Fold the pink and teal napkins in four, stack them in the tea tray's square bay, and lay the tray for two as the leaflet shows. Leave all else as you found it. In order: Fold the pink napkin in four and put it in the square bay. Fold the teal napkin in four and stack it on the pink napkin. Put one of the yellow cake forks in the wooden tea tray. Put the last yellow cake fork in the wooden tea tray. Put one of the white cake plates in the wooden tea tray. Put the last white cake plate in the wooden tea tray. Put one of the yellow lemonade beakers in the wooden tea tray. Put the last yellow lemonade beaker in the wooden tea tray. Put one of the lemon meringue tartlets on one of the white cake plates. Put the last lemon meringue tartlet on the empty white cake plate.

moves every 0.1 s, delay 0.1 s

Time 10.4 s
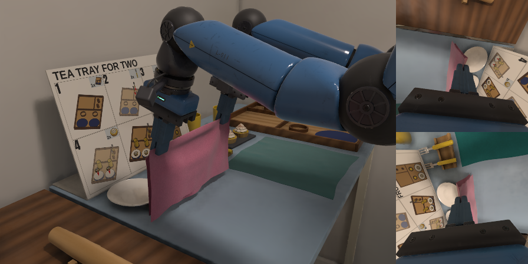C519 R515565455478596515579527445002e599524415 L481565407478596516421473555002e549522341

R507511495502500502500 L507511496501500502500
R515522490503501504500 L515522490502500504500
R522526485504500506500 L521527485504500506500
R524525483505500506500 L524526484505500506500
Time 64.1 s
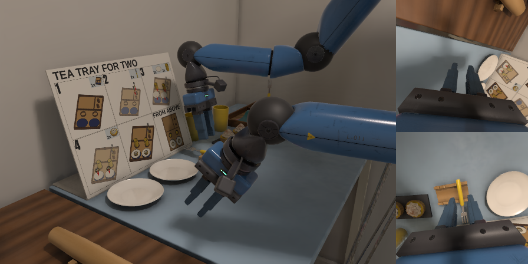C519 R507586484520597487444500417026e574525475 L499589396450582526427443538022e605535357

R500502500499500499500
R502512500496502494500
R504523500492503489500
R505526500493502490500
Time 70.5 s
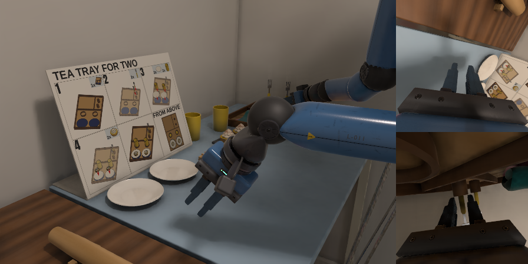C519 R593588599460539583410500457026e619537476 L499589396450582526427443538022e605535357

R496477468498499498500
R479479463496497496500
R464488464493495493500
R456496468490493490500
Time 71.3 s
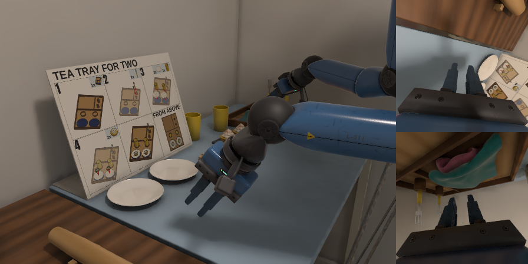C519 R571579571461562568417508445026e623537457 L499589396450582526427443538022e605535357

R473501445487490490500
R479501442487489490500
R486501440486489490500
R492501439486489491500
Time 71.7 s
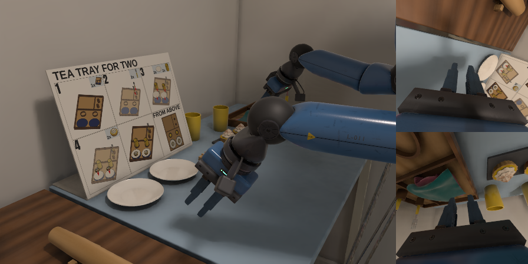C519 R558579545465581547428509431026e627537455 L499589396450582526427443538022e605535357

R498501437486489492500
R503500437486489492500
R506500440489490494500
R508500446492493496500
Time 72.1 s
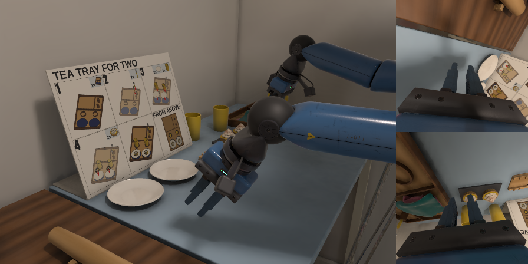C519 R558579518470592526440503420026e634536452 L499589396450582526427443538022e605535357

R506500465495496498500
hold
R499501498
hold
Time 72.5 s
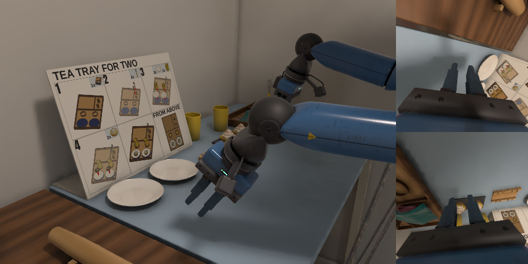C519 R560579506472594520443500418026e642534450 L499589396449582526427443538022e605535357

hold
hold
B500498498
B500492492
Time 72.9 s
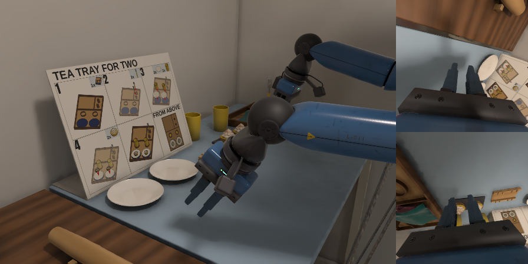C519 R560579506472594519444500417026e642534450 L499589396450582526427443538022e605535357

B499483483
B498474474
B496465466
B495458459
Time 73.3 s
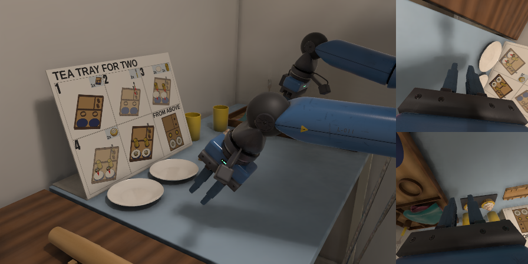C519 R567578515473594521440500420026e646534455 L501589408451582529429443541022e605535364

B495454454
B495451451
B494449449
B494450450
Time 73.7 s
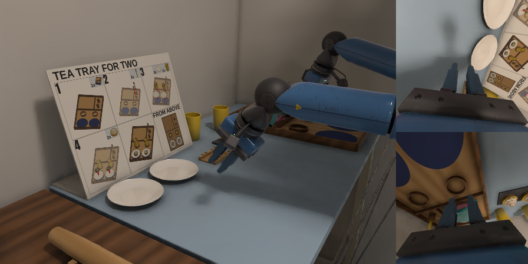C519 R595579543476594524428500431026e662534469 L513589447456582536436443552022e608535385

B495453452
B496457457
B496463463
B497470470
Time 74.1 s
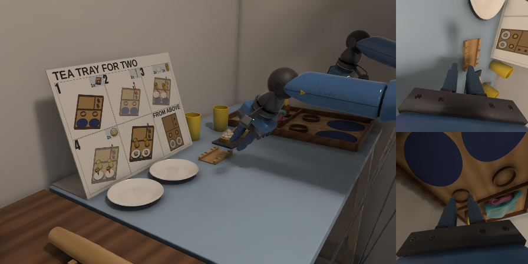C519 R621579562479594527420499440026e680534481 L528589477461582541444443560022e615535405

B498479478
B499488488
hold
hold
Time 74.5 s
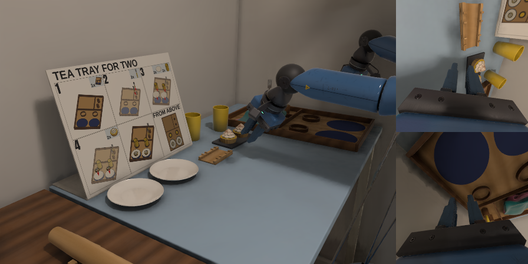C519 R636579571481594528416499446026e689534486 L537589493464582544448443564022e619535415

hold
hold
hold
hold
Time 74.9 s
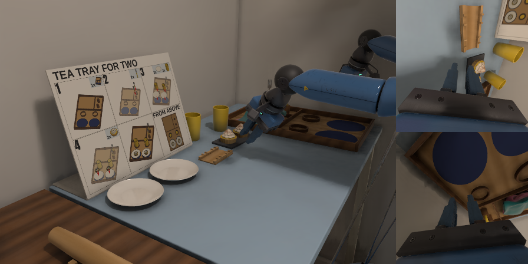C519 R635579570481594529416500446026e689534486 L536589492464582544448443563022e619535415

hold
hold
hold
R482486505505497503500 L491500488504490495496
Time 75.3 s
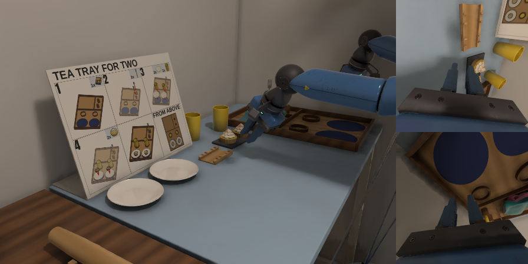C519 R636579570481594529416500446026e689534486 L537589492464582544448443564022e619535415

R465472512510493507500 L484500478507480489500
R456464515513491509500 L484500478509476486500
R453462516513490511500 L486501481511476485500
R452462515512490511500 L486501482512476485500
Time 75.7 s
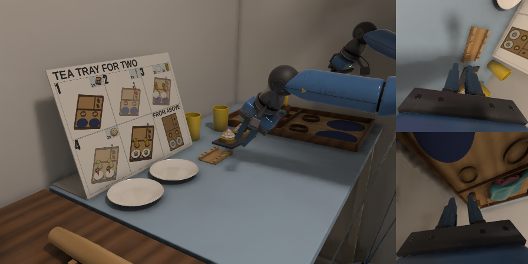C519 R623569574471588538421500439026e689535491 L532589485465583543427447543018e620535418

R457465513510492509500 L487500483512476485500
R474479507506496506500 L487500483512476485500
R492493502 L487500482512476484500
L487499482513476484500
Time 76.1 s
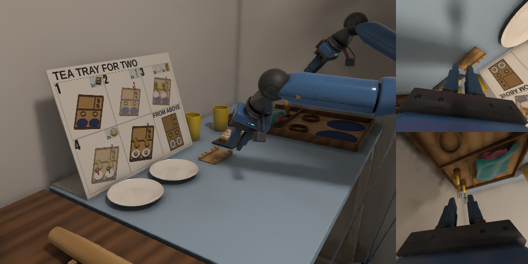C519 R606555580456577546428500431026e685537499 L525589476468583547406465498018e619536422

R501500500 L487499483513477485500
L487500482513477485500
L486500482514477484500
L486500483514478484500
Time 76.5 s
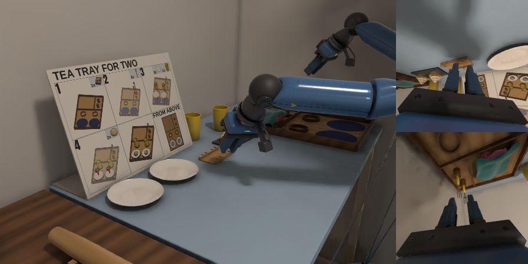C519 R606555580455577546428500431026e685537499 L520589470470580552407488464018e616537426

L486500483514478484500
L486499482515479484500
L486499482516479483500
L485499482516480483500
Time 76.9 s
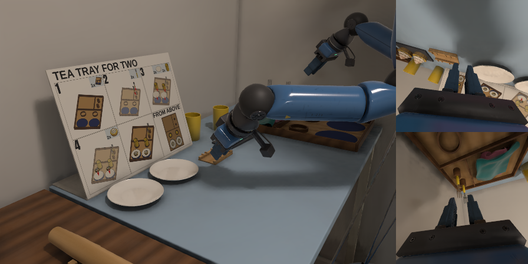C519 R606555580455577546428500431026e685537499 L513589461471574561429526435018e610537429

L485499482516481483500
L485499482517482482500
L485498482517482481500
L485498481517483481500
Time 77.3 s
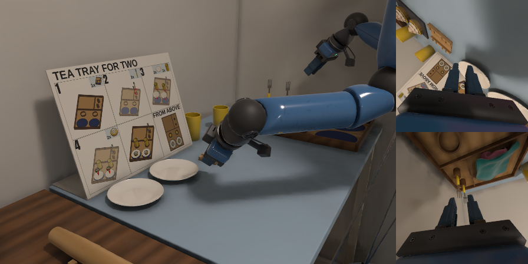C519 R606555580455577546428500431026e685537498 L506588453471565570461559429018e602538428

L485499482518484481500
L485499482519485481500
L483499481518487481500
L479503479514490484500
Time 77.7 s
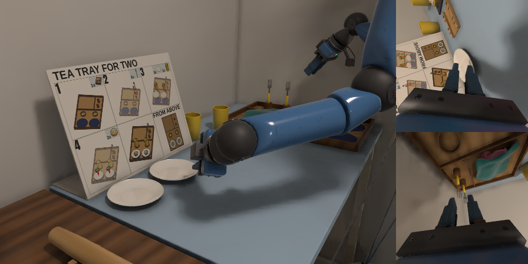C519 R606555580455577546428500431026e685537498 L500588445471552580499583445018e591537425

L477506480509493489500
L485504487504496494500
L495501495
hold
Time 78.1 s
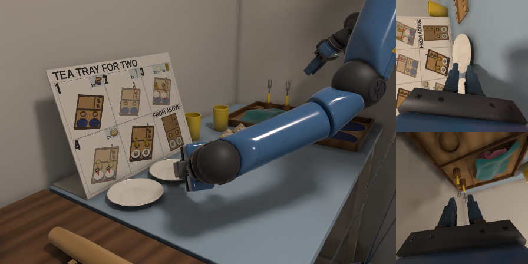C519 R606555580455577546428500431026e685537498 L492590438471547583516588456018e578534418

hold
L501500501500500500500
hold
R500499500
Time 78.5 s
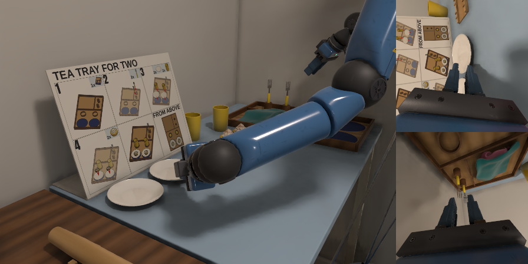C519 R606555580455577546428500431026e685537499 L492590438471547583516588456018e578534418

hold
R501500501
hold
hold
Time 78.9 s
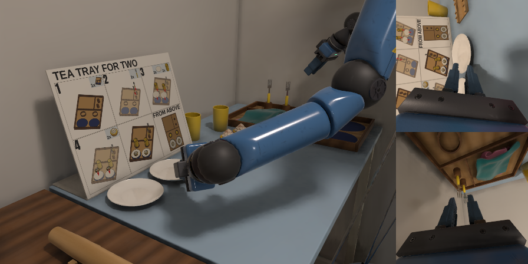C519 R606555580455577546428500431026e685537498 L492590438471547583516588456018e578534418

L497512509
L494524518
L492522521
L493513519
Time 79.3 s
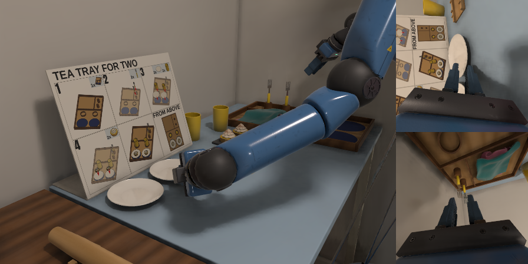C519 R606555580455577546428500431026e685537498 L491595442471547583516588456018e576533418

L496506511
hold
hold
L501500500500500500482
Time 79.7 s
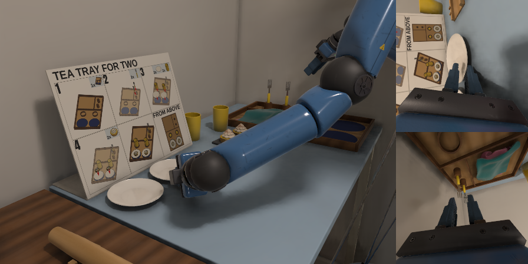C519 R606555580455577546428500431026e685537498 L489599447471547583516588456018e573532419

hold
hold
hold
hold
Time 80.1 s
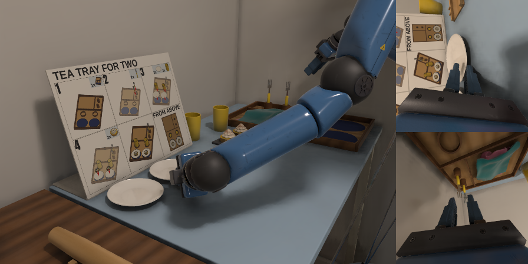C519 R606555580455577546428500431026e685537498 L489599447471547583516588456008e573532419

hold
hold
hold
hold
L500488500
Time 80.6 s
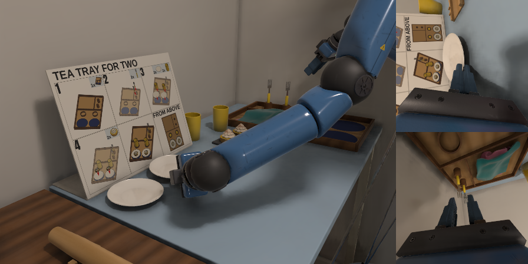C519 R606555580455577546428500431026e685537498 L489599447471547583516588456004e573532419

L503478502
L517474513500502500500
L533475526500504500500
L544482535500508500500
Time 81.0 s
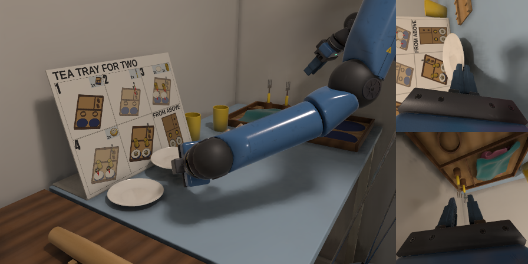C519 R606555580455577546428500431026e685537498 L492592450472548583516588455004e580535422

L550491539500512500500
L551497539500514500500
L551499539500515500500
L552500539500516500500
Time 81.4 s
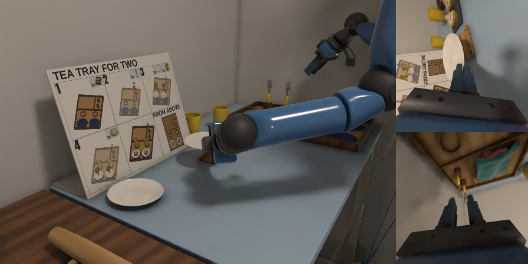C519 R606555580455577546428500431026e685537499 L512587466485550585509587451004e598538428

L552500538499516500500
L552499538499516500500
L552499539499516500500
L552500538499516500500
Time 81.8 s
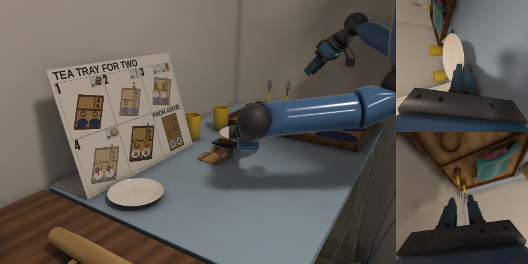C519 R606555580455577546428500431026e685537498 L535587482505552585497586448004e610538428

L551500537499515500500
L551499537500515500500
L551499538500516500500
L551499537499516500500
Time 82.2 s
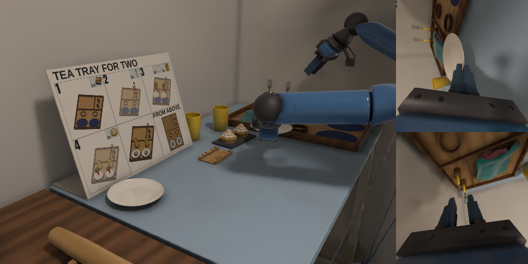C519 R606555580455577546428500431026e685537498 L558586499524554581484584448004e616537423

L551499537499515500500
L551499537499515500500
L551499537500516501500
L551499537500516501500
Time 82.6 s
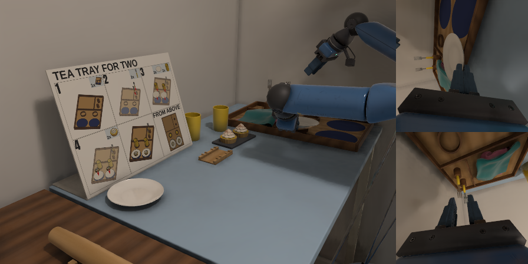C519 R606555580455577546428500431026e685537498 L578586513540556573474583450004e612537419

L550499537499516500500
L550499537499516500500
L550499537499515501500
L550500537500513501500
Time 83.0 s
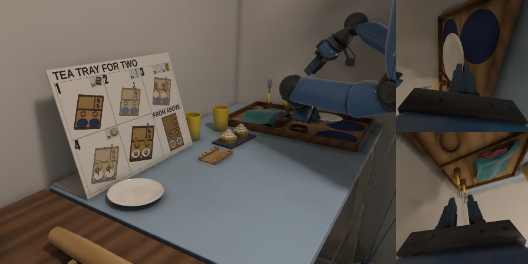C519 R606555580455577546428500431026e685537498 L600586529555558560461581457004e604538426

L548501536500511500500
L542505532500507500500
L533508527
L519506516
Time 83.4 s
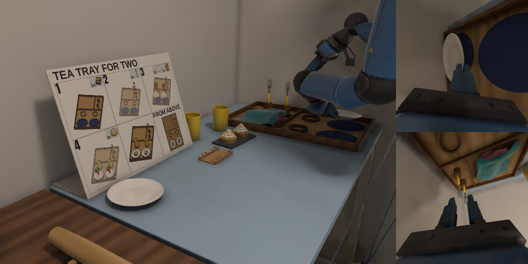C519 R606555580455577546428500431026e685537498 L623587546564560548452580464004e600537441

L506502505
hold
hold
L500506501
